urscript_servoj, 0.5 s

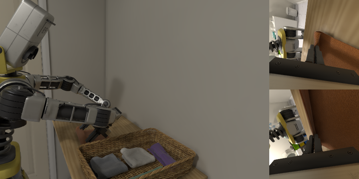R joints 73 6 -97 56 -59 101 -34, 361 -14 40, -75 7 -66, 65 -6 -75, 4. L joints 84 19 -116 63 126 -103 -56, 380 154 45, -75 7 -66, 66 -6 -75, 4. Torso joints 447. Base. Camera 53 -903 532, 55 81 -21, 83 -55 4
servoj([1.2754, 0.1089, -1.6929, 0.9835, -1.0276, 1.7713, -0.5909]) # right
rq_move(245) # right
servoj([1.4657, 0.3305, -2.0194, 1.0964, 2.2047, -1.7992, -0.9764]) # left
rq_move(245) # left
set_torso([0.447])
set_base([0.000, 0.000, 0.0000])

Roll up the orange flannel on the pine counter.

servoj([1.2841, 0.1074, -1.7078, 0.9774, -1.0810, 1.7243, -0.6083]) # right
rq_move(255) # right
servoj([1.4643, 0.3263, -2.0159, 1.0887, 2.1549, -1.7404, -0.9808]) # left
rq_move(246) # left
set_base([0.000, 0.000, 0.0002])
